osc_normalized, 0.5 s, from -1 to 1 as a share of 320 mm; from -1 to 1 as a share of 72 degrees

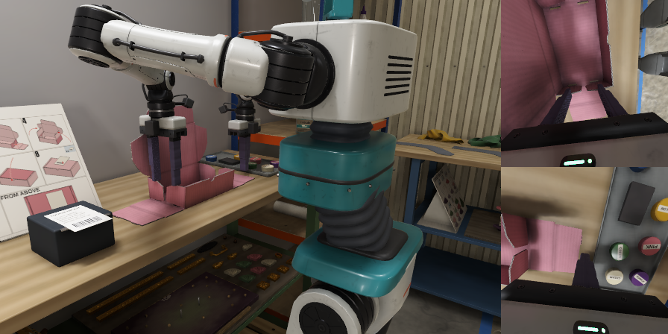R 479 -239 29, 0 1 -100, 4 -100 -1, 0. L 468 120 74, -2 0 -100, -100 -2 2, 66. Base. Camera -267 742 361, 57 -78 -26, -80 -59 1

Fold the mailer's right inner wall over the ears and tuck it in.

[0.005, 0.003, -0.011, -0.003, 0.003, -0.001, 1.00, 0.000, 0.000, 0.000, 0.000, 0.000, 0.000, -0.06, 0.000, 0.000, 0.000]
